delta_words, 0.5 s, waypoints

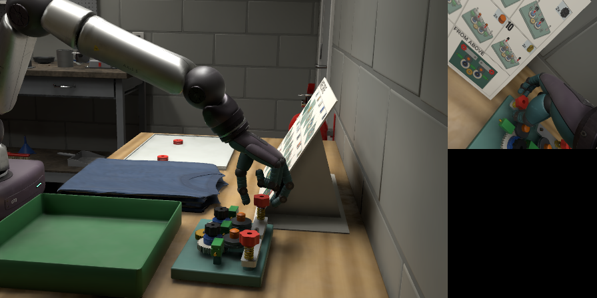R 76 331 970, -2 100 -1, 100 2 3, 39, tips 15 20 125, 24 73 125, 6 74 126, -10 39 64, -21 39 58. Base. Camera 412, 0 24 97, 100 -2 0

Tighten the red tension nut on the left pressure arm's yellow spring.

R up 4 near 5 tipaway 1 ccw 31 tipright 1 open 1t500499500i500500500m500501500r500500501l500500501 B500500500
